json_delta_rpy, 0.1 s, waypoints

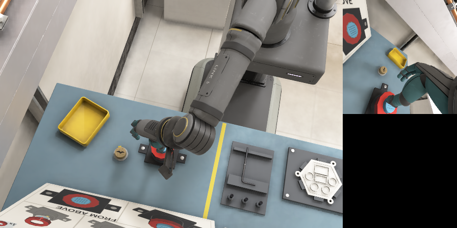R 522 -231 88, 0 1 -100, -39 -92 0, 48, tips 13 9 104, 18 70 105, 3 71 105. Base. Camera 815 -124 929, -41 -8 -91, -24 97 2

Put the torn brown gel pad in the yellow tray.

{"arm": {"position": {"x": 12.0, "y": -48.5, "z": 0.0}, "rotation": {"roll": -0.4, "pitch": 0.0, "yaw": 40.0}, "grip": 0.55, "thumb": {"thumb_x": 0.0, "thumb_y": 3.8, "thumb_z": 0.0}, "index": {"index_x": 0.0, "index_y": -3.3, "index_z": 0.0}, "middle": {"middle_x": 0.0, "middle_y": -1.2, "middle_z": -0.1}}}
